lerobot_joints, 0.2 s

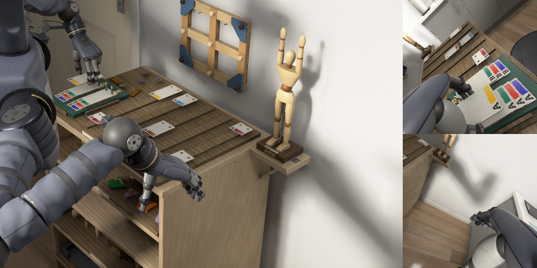R joints 108 108 -83 137 -83 73 -169, 341 -360 257, 0 0 -100, 94 34 0, 96, tips 15 -12 123, 21 106 124, 4 106 125, -13 107 122, -28 104 102. L joints 65 114 -94 92 141 -67 -104, 244 572 81, 0 0 -100, -49 87 0, 51, tips 15 -13 124, 24 -80 125, 7 -80 125, -10 -42 56, -22 -42 51. Torso joints 644. Base. Camera 126 -1453 1109, 21 82 -53, 97 -23 4
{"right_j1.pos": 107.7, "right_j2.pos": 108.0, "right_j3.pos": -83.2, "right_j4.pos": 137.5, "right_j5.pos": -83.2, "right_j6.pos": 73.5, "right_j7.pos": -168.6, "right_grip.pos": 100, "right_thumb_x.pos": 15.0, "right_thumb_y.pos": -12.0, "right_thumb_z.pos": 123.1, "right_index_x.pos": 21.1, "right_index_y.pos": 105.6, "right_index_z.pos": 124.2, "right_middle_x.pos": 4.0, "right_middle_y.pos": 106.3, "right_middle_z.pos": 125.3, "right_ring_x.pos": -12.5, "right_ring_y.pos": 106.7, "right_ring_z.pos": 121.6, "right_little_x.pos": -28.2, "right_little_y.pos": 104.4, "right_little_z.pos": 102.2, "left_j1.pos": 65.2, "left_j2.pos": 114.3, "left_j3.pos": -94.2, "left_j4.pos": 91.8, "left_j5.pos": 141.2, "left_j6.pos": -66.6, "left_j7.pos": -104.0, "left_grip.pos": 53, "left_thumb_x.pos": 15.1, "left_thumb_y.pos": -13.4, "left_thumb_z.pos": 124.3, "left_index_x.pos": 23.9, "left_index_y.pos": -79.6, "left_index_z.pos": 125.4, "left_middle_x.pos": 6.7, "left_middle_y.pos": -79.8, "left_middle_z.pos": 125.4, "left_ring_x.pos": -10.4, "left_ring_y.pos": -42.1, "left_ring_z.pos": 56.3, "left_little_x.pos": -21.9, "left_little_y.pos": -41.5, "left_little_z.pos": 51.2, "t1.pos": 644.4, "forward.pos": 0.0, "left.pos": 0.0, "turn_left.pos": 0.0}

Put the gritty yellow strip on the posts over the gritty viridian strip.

{"right_j1.pos": 107.7, "right_j2.pos": 108.0, "right_j3.pos": -83.2, "right_j4.pos": 137.4, "right_j5.pos": -83.2, "right_j6.pos": 73.5, "right_j7.pos": -168.6, "right_grip.pos": 100, "right_thumb_x.pos": 14.9, "right_thumb_y.pos": -12.0, "right_thumb_z.pos": 123.1, "right_index_x.pos": 21.1, "right_index_y.pos": 105.6, "right_index_z.pos": 124.3, "right_middle_x.pos": 3.9, "right_middle_y.pos": 106.3, "right_middle_z.pos": 125.3, "right_ring_x.pos": -12.6, "right_ring_y.pos": 106.7, "right_ring_z.pos": 121.6, "right_little_x.pos": -28.2, "right_little_y.pos": 104.3, "right_little_z.pos": 102.2, "left_j1.pos": 65.1, "left_j2.pos": 114.2, "left_j3.pos": -94.3, "left_j4.pos": 91.8, "left_j5.pos": 141.0, "left_j6.pos": -66.2, "left_j7.pos": -103.7, "left_grip.pos": 38, "left_thumb_x.pos": 17.1, "left_thumb_y.pos": -27.4, "left_thumb_z.pos": 122.3, "left_index_x.pos": 23.3, "left_index_y.pos": -72.3, "left_index_z.pos": 124.6, "left_middle_x.pos": 6.5, "left_middle_y.pos": -73.2, "left_middle_z.pos": 124.3, "left_ring_x.pos": -10.6, "left_ring_y.pos": -42.3, "left_ring_z.pos": 56.1, "left_little_x.pos": -21.3, "left_little_y.pos": -41.1, "left_little_z.pos": 51.6, "t1.pos": 644.4, "forward.pos": 0.0, "left.pos": 0.0, "turn_left.pos": 0.0}
